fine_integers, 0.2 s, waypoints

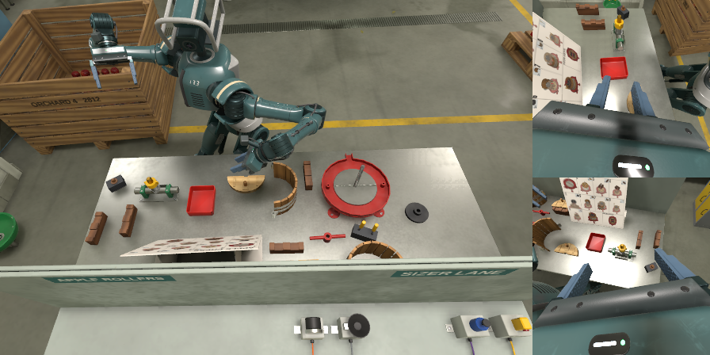R 369 -30 445, 36 67 -65, 93 -33 17, 110. L 218 450 289, 47 -60 -65, -83 -55 -9, 38. Base. Camera 500 998 1116, -33 -44 -84, -76 65 -5
36929,-2996,44464,-20462,-15658,-10797,11000,21770,44971,28923,22607,-12729,11095,3793,0,0,0

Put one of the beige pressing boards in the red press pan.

36930,-2945,44386,-20463,-15661,-10797,11000,21319,44430,26422,21085,-14204,10406,3793,-6,-24,1
